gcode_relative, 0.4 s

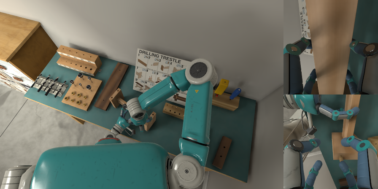R 283 -115 165, 0 -2 -100, 11 -99 2, 55, tips 0 -34 123, 35 0 123, 0 34 120, -34 0 123. L 389 -64 74, 78 -63 0, -44 -54 -72, 79, tips 0 48 123, 45 0 122, 0 -45 122, -48 0 122. Base. Camera 28 -166 1025, 44 4 -90, -4 -100 -7

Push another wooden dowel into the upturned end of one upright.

T1 G91 G1 X0.4 Y-0.4 Z-8.2 A0.0 B0.0 C0.0 S58.9
T1 M100 (middle) 0.0 1.3 1.5
T2 G91 G1 X0.0 Y0.0 Z0.0 A0.0 B0.0 C0.0 S64.0
